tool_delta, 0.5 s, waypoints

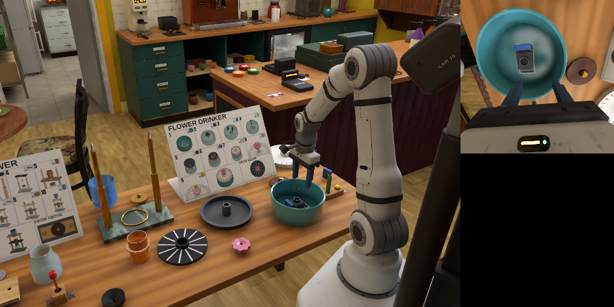R 247 711 1112, -1 100 0, -50 0 86, 62. Base. Camera 818, -1 48 88, 100 1 0

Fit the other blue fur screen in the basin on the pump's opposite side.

R307572510500499490500 B500500500
